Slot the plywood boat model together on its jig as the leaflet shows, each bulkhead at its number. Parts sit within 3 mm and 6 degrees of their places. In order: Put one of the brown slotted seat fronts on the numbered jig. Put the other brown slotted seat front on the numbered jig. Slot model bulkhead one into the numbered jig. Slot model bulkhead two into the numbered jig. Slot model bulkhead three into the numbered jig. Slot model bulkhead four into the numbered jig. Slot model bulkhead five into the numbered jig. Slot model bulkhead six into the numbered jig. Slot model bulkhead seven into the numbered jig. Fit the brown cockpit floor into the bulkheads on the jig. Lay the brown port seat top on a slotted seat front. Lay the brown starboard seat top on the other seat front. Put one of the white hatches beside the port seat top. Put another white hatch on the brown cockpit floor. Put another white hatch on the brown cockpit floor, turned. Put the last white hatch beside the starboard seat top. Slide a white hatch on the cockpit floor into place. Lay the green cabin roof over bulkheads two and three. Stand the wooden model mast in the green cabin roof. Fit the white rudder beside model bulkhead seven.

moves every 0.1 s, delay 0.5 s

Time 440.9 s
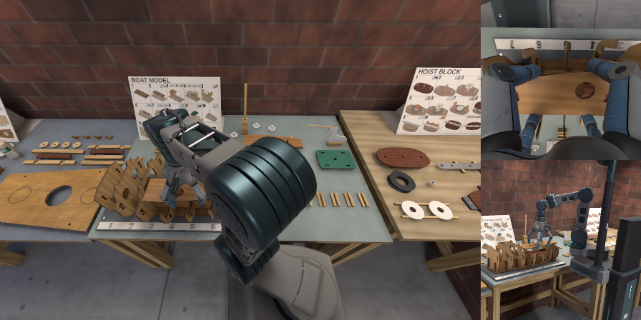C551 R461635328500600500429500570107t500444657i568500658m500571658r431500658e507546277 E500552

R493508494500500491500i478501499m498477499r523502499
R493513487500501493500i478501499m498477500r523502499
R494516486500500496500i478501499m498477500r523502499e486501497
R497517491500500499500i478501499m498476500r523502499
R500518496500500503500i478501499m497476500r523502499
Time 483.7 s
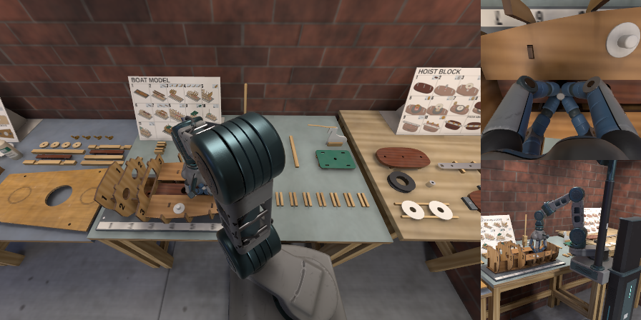C551 R468653340500600501430499571013t500484655i515500656m500516656r483500656e501547289 E500552

hold
R506487517501497501500t500498502i503500502m500502502r499500502
R511474534502493501500t500500501i496500499m500498499r503500499
R514469544503492502500t500505498i489500495m500490496r510500495
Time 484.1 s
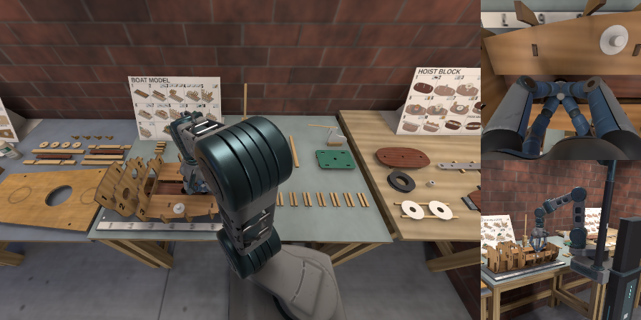C551 R468648340500600502430499571013t500484655i515500656m500516655r483500656e503546287 E500552

R514472544503492502500t500499501i502500501m500501501r499500501
R515477545503492502500
R517482548503491502500i507500503
R517488550504490502500
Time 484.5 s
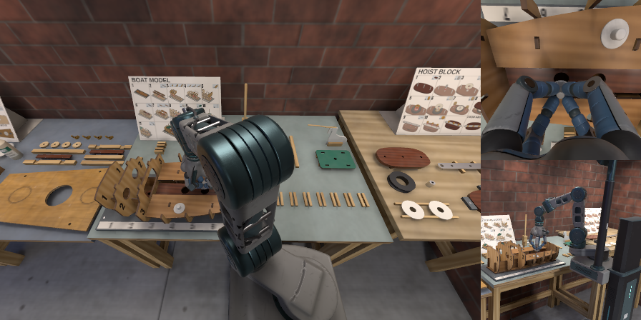C551 R470643346499600503427497568015t500483657i516500657m500517656r483500657e504546289 E500552

R517493550504490501500
R517497550505491501500
R518499551505491502500
R518502551505491502500
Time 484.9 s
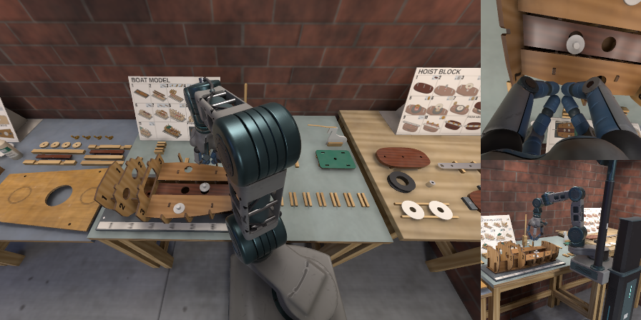C551 R476633365495600507419492558015t500482657i517500657m500517657r483500657e507547298 E500552

R518506551505491502500
R516512549505491501500
R516518547504491501500
R515524545504492501500
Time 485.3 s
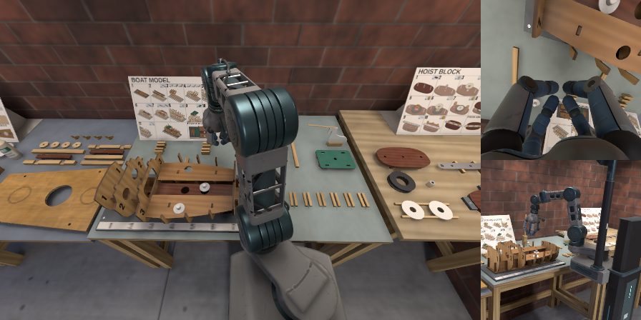C551 R483631387493599511412488546017t500482658i518500657m500518657r482500658e510549313 E500552

R515529543505492501500
R514533540505492501500
R512533535504493501500
R508523523503496501500
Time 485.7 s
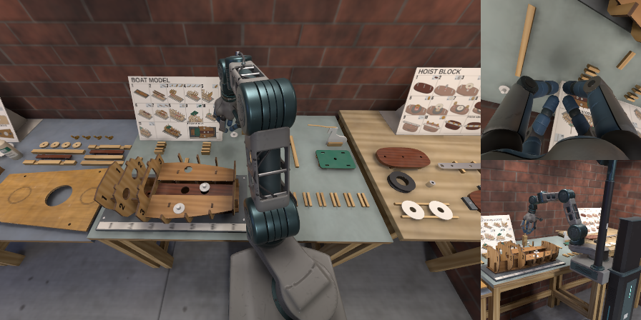C551 R489635408489598516407485533017t500482658i518500657m500518657r482500658e514555330 E500552

R503510510
hold
hold
hold
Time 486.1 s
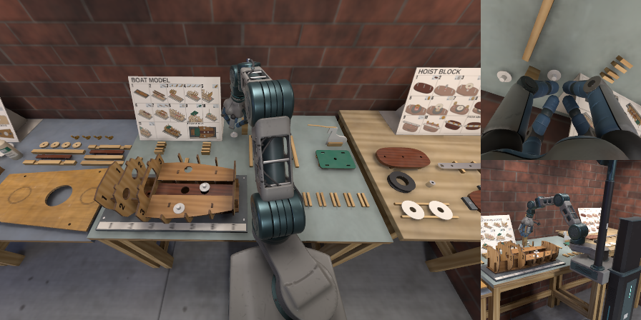C551 R495648424486597519404482521017t500482658i518500657m500518657r482500658e518565344 E500552

hold
hold
R498518503500492499500
R496535507500486499500
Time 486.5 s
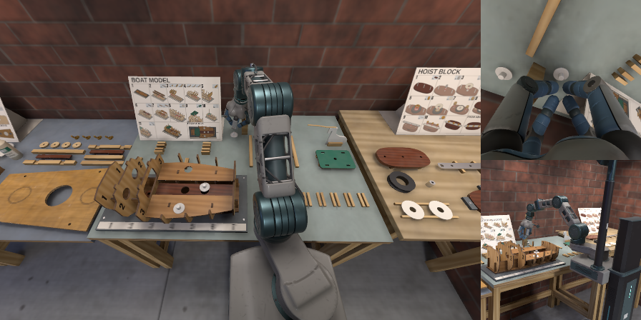C551 R496651427486597520404481520017t500482658i518500657m500518657r482500658e519566346 E500552

R495541509500488499500
R495535507501493500500e495520513
R496521504
R499510502
R500503501
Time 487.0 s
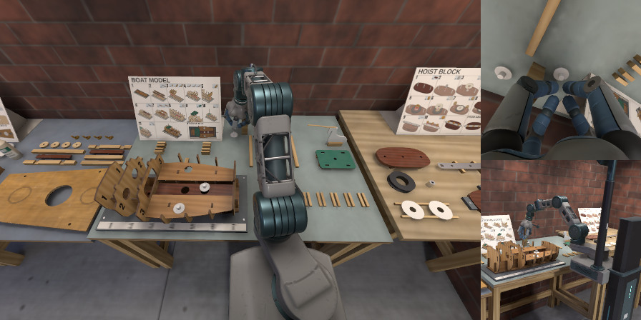C551 R495655428485597519402482513017t500482658i518500657m500518657r482500658e519570350 E500552

hold
hold
hold
Rt500504500i496500500m500496500r505500500
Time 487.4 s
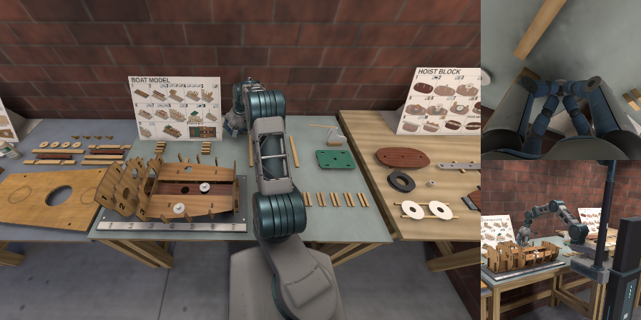C551 R494667430484597519402483504016t500482657i517500657m500518657r482500658e517576354 E500552

hold
Rt500504500i496500500m500495500r505500500
Rt500500499i499500500m500499499r502500499
Rt500504497i493500496m500492496r509500495
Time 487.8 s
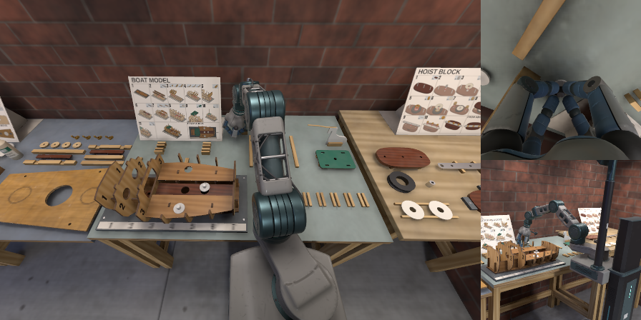C551 R493667431484597519402483504016t500483657i517500657m500518657r482500658e517576354 E500552

Rt500509495i487500492m500486492r516500491
Rt500511494i484500490m500482490r519500489
Ri484500491
R502496498t500510495m500484491
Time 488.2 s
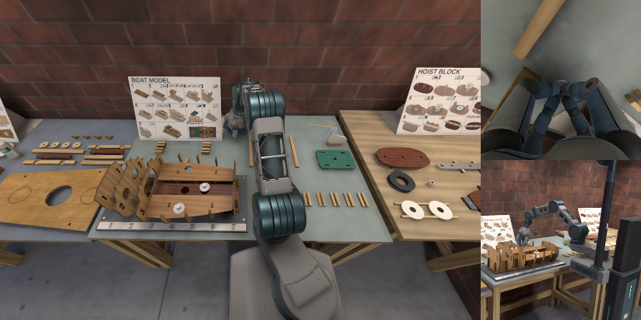C551 R493667431484597519402483504011t500486657i514500657m500515658r485500659e517576354 E500552

R504486496
R501477493499501500500t500508496i487500493m500487492r515500491
R494475489499503500500t500507497i489500494m500488494r514500493
R483477483498504500500t500506497i490500495m500489494r513500493
R476478478497506500500
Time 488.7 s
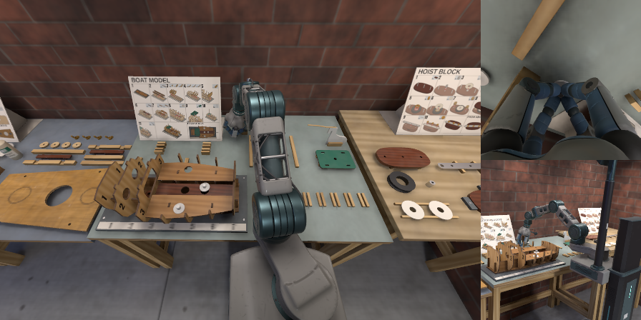C551 R493668431484597519402483504008t500487656i513500656m500514657r486500657e517575353 E500552

R471478473496507500500
R469477470496509500500t500508496i488500493m500487493r515500492
R468477466496509499500t500509496i486500492m500486492r516500491
R469477464496510499500t500510495i484500491m500484491r518500490
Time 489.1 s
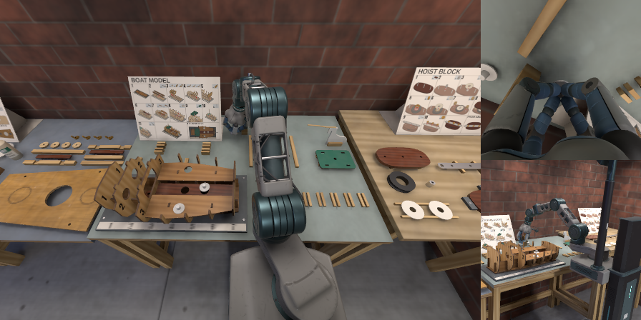C551 R492659427484597519402483507008t500486656i513500656m500514657r486500657e516569348 E500552

R470477463496510499500
R471478462496510500500
R471479461496510500500
R472480460497510500500
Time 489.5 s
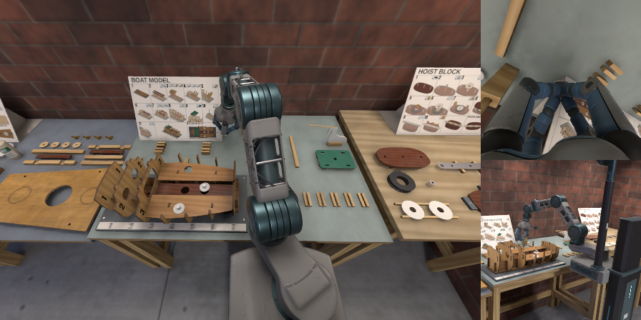C551 R480650415486598516403483519008t500487656i513500656m500514657r486500657e509562338 E500552

R472482459497510499500
R474484457497510499500
R476488455497510499500
R480493453496510499500e490493469
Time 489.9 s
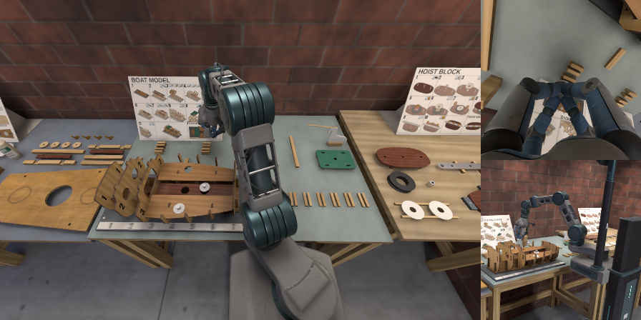C551 R468640399489599513407485533008t500487656i513500656m500514657r486500657e503556326 E500552

R483498451496511498500
R487503450495511497500
R491507450496510497500
R495510452496510497500
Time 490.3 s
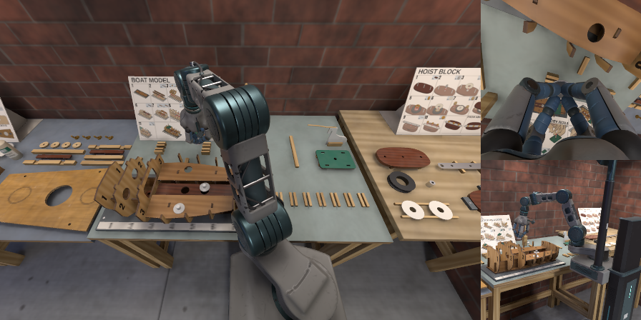C551 R457633382491599511413487547008t500487656i513500656m500514657r486500657e499552313 E500552

R497512456496509497500
R498516463497507497500
R499515475498505498500
R499509488
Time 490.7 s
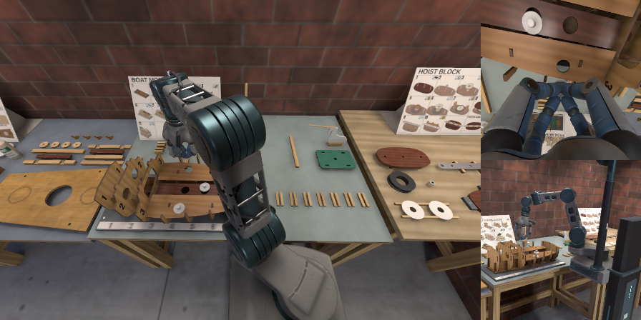C551 R450633361495600506421493561008t500487656i513500656m500514657r486500657e496549300 E500552

R500504497t500508496i487499493m500487493r515499491
Rt500506497i490499495m500489494r513499493
Ri490499495r513499493
Rr513499493
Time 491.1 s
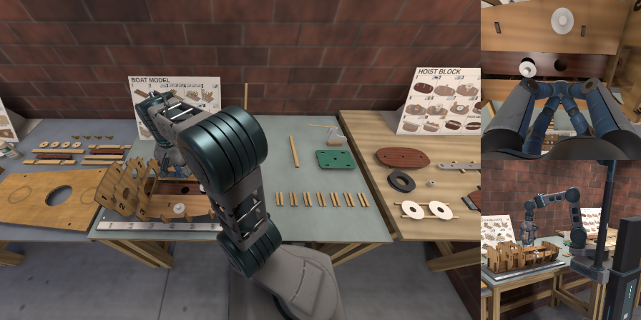C551 R449639344500600503429498570008t500487656i513500656m500514657r486500657e495548292 E500552

Ri489499494r513499493
R501501500
R501509496
R501517493
